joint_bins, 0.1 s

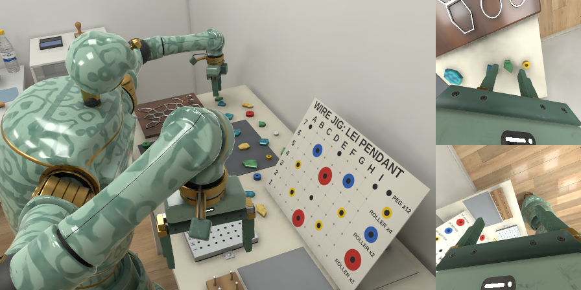R joints 168 68 -117 101 -128 156 -137, 419 -399 314, 0 1 -100, -97 -26 -1, 110. L joints 107 96 -94 77 124 -105 3, 380 676 42, 1 0 -100, 19 98 0, 43. Torso joints 191. Base. Camera 473 -843 812, -6 83 -56, 100 3 -5

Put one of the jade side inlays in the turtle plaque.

128 128 128 128 128 128 128 255 127 127 127 127 127 131 126 79 128 128 128 128
